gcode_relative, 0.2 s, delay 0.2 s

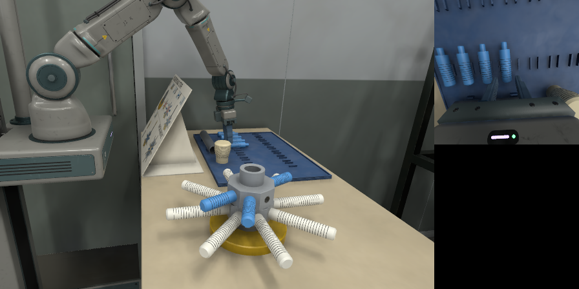R 591 161 48, 13 -1 -99, -2 -100 0, 38. Base. Camera 273 -851 391, 25 91 -33, 97 -25 4

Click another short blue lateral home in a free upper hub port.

G91 G1 X0.1 Y-0.4 Z-5.9 A0.0 B0.0 C0.0 S0.0
